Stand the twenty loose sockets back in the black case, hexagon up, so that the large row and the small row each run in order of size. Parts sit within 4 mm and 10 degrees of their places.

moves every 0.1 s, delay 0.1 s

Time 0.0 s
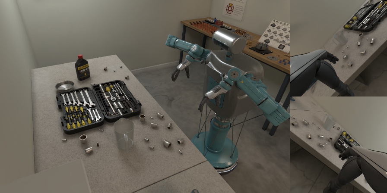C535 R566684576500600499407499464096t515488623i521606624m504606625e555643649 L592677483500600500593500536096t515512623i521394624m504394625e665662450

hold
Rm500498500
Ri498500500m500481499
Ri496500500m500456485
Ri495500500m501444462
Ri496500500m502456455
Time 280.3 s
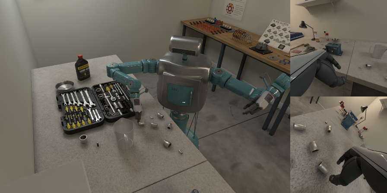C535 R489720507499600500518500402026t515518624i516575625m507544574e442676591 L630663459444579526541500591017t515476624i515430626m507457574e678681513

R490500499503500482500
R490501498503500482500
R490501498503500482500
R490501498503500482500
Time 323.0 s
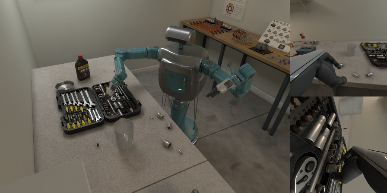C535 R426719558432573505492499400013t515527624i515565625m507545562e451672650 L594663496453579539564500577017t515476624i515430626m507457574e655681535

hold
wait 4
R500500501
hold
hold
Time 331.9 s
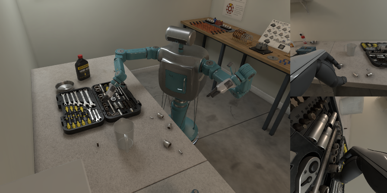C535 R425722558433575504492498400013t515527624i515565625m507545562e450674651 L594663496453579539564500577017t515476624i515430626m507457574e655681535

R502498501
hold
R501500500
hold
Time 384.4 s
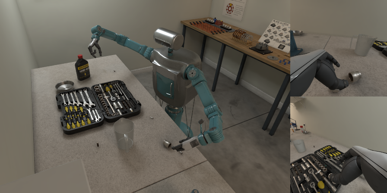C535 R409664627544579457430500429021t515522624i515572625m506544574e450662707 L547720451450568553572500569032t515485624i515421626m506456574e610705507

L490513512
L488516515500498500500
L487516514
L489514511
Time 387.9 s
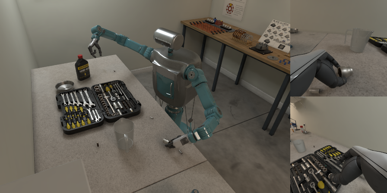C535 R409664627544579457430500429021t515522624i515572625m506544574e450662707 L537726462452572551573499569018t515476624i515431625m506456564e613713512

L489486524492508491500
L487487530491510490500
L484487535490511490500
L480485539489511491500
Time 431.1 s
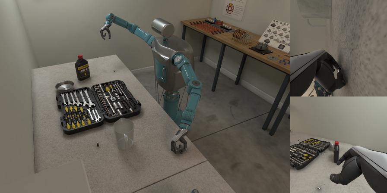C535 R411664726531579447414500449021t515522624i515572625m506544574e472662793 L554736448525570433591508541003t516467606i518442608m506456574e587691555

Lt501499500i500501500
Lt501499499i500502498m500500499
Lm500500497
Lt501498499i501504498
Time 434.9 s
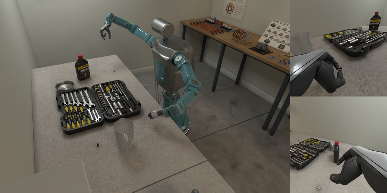C535 R411664726531579447414500449021t515522624i515572625m506544574e472662793 L516726520485579559598503521001t517466606i518444608m506456568e583691555

L492511514509502501500
L494513511507501500500
L496512507504501500500
L498511504502501501500
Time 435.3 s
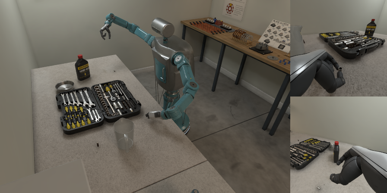C535 R411664726531579447414500449021t515522624i515572625m506544574e472662793 L513731525486572568598502519001t517466606i518444608m506456568e581694555

L499509502
L499507502501500500500
L499505501
L500504501
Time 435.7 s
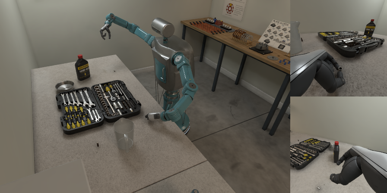C535 R411664726531579447414500449021t515522624i515572625m506544574e472662793 L513734526486571569598502518001t517466606i518444608m506456568e580696556

L500503500
L500501500
hold
hold
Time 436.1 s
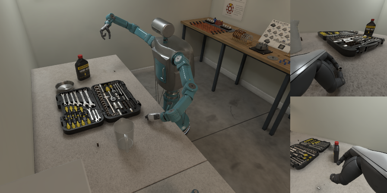C535 R411664726531579447414500449021t515522624i515572625m506544574e472662793 L513735526486571569598502518001t517466606i518444608m506456568e580696556

hold
Lt500499500i501502499
L500500500501500500500t501500500i500501500
Lt500501500i500499500
Lt500502500i499498500
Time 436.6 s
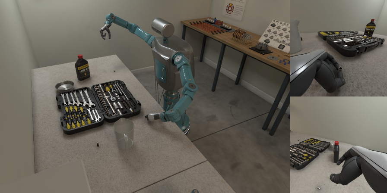C535 R411664726531579447414500449021t515522624i515572625m506544574e472662793 L513735526486571569598502518002t518466607i519443609m506456568e579696556

Lt500503500i500497499
Lt500503500i500497500
Lt499507502i499491500m500500502
Lt500505500i499492500m500500504
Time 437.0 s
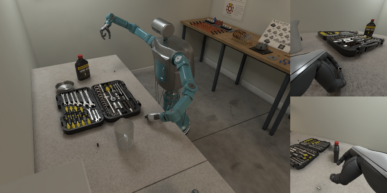C535 R411664726531579447414500449021t515522624i515572625m506544574e472662793 L513735526486571569598502518008t518470607i518439608m506456568e579696556

Lt500503500m500500505
Lt500500499m500500504
hold
hold
L500500500498501500500m500500501
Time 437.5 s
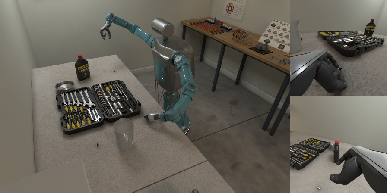C535 R411664726531579447414500449021t515522624i515572625m506544574e472662793 L513735526486571569598502518014t517473607i517433608m506457573e579696556

L500500500495502500500
L500499500491504501500
L500499500488505501500
L500499501486506501500
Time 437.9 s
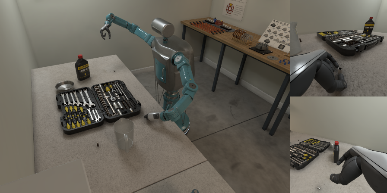C535 R411664726531579447414500449021t515522624i515572625m506544574e472662793 L513735526488577563599504514014t517473606i517433608m506457574e582695556

L500498501485507501500e513490500
L500498501484507501500
L500498500483507502500
L500499501483508502500
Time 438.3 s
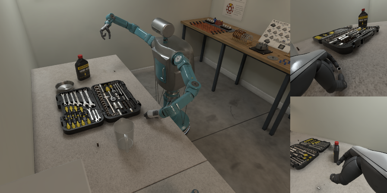C535 R411664726531579447414500449021t515522624i515572625m506544574e472662793 L513735526493589545600507503014t517473606i517433608m506457574e587691556

L499499501484508501500
L499499501484507501500
L500498500484507502500
L500498501484507502500
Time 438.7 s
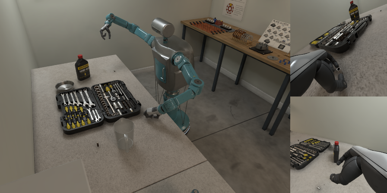C535 R411664726531579447414500449021t515522624i515572625m506544574e472662793 L513735525495597523599508490014t517473606i517433608m506457574e592687556

L500499501484507501500
L500499501484507501500
L500499501483507501500
L500499501484507501500
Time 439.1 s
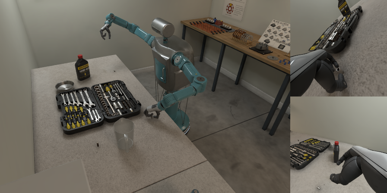C535 R411664726531579447414500449021t515522624i515572625m506544574e472662793 L513734525494600500597505478014t517473606i517433608m506457574e597682557

L500499501485507501500
L500500501487506501500
L500500501490505501500
L500500501494503501500
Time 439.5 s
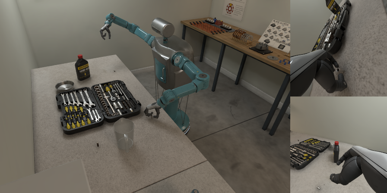C535 R411664726531579447414500449021t515522624i515572625m506544574e472662793 L513734524492598480595501469014t517473606i517433608m506457574e600677558

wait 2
L500500500500500500500
hold
Lt500497500i500503500
Lt500495500i500505500
Li500505500
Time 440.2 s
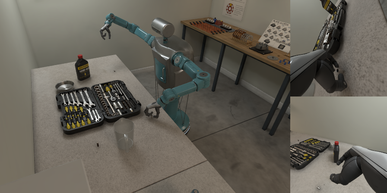C535 R411664726531579447414500449021t515522624i515572625m506544574e472662793 L513734524491597476594500467012t517472606i517434608m506457574e601677558

Li501505500
Li501505500
Lt501499500i501505500
Lt500498500i500505500
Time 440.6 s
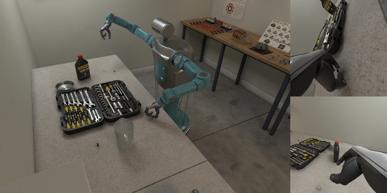C535 R411664726531579447414500449021t515522624i515572625m506544574e472662793 L513734524491597476594500467005t517468607i518440608m506457574e601677558

Lt500497500i500505500
Lt500496500i501506500
Lt500500499i500502499
Lt501498498i501503497m500500497
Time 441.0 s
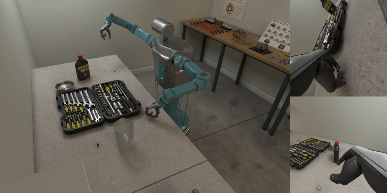C535 R411664726531579447414500449021t515522624i515572625m506544574e472662793 L513734524491597476594500467001t517467607i519444609m506457574e601677558

hold
Lt501495498i501504498m500500497
Lm500500497
Lm500500497
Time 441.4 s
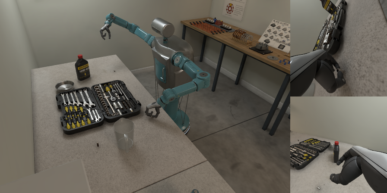C535 R411664726531579447414500449021t515522624i515572625m506544574e472662793 L513734524491597476594500467001t518466606i519444608m506457571e601677558

Lm500500497
hold
Lm500500497
L500499499
L500498499
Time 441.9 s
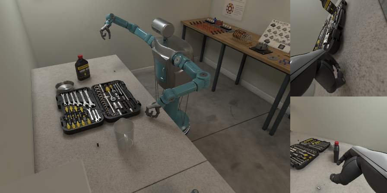C535 R411664726531579447414500449021t515522624i515572625m506544574e472662793 L513734524491597476594500467001t518466606i519444608m506456567e601677558

L500496500m500499498
L500494500
L500491500
L500488500
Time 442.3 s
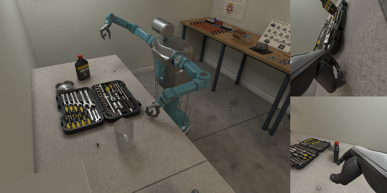C535 R411664726531579447414500449021t515522624i515572625m506544574e472662793 L513732524491597476594500467001t518466606i519444608m506456565e601676558

L500483501
L500477501
L497469504500502500500
L493460511501504500500
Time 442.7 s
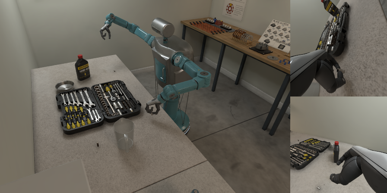C535 R411664726531579447414500449021t515522624i515572625m506544574e472662793 L512724525491597476594500467001t518466606i519444608m506455564e601675558

L486461522503506499500
L478472533505510498500
L472485541506512497500e465526492
L470492544506513497500
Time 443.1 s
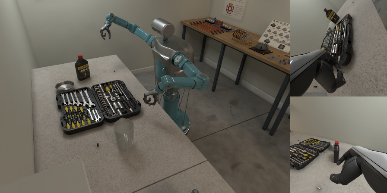C535 R411664726531579447414500449021t515522624i515572625m506544574e472662793 L505710535490598482590501456001t518466606i519444608m506455564e591684555

L470494545506514497500
L470496545506514497500
L469496545506513497500
L470496545505513497500
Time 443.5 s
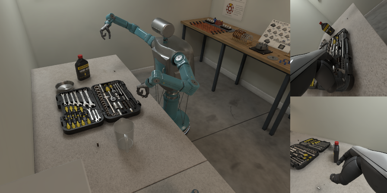C535 R411664726531579447414500449021t515522624i515572625m506544574e472662793 L493708554493599492580501440001t518466606i519444608m506455564e573691554

L470496545505513497500
L470497545505513496500
L469498545505514496500
L469500545505514496500
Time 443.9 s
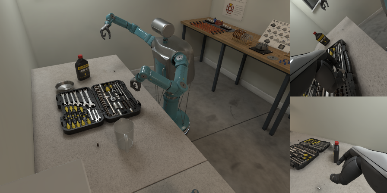C535 R411664726531579447414500449021t515522624i515572625m506544574e472662793 L480706574497600500567502426001t518466606i519444608m506455564e553694558

L469501545505513495500
L469502545504513495500
L469503545503513495500e456494524
L469503545503513495500
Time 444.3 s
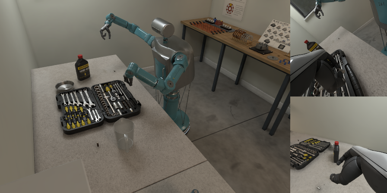C535 R411664726531579447414500449021t515522624i515572625m506544574e472662793 L467707593505600506551503414001t518466606i519444608m506455564e533693567

L470503545503513495500
L470503546503513495500
L470506546503512495500
L470511544503512495500e463479546
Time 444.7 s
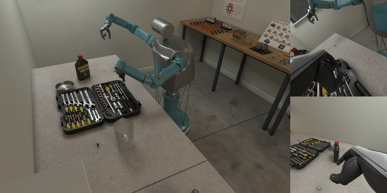C535 R411664726531579447414500449021t515522624i515572625m506544574e472662793 L454708612515598509534503406001t518466606i519444608m506455564e515688582

L475517536502510496500e471481543
L484522523501507498500e481492532
L492525512500503499500
L495523505500501499500
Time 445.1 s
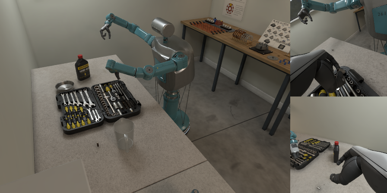C535 R411664726531579447414500449021t515522624i515572625m506544574e472662793 L446716625522597509521505402001t518466606i519444608m506455564e506684596

L498518502
L499514501
L499509500
L499504500
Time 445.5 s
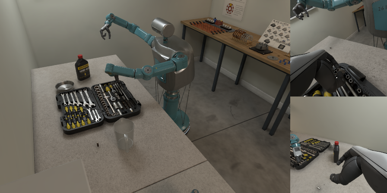C535 R411664726531579447414500449021t515522624i515572625m506544574e472662793 L445723626522597509521504402001t518466606i519444608m506455564e505686598

hold
hold
L501501500500500501500
L501503501t500497499i501505497
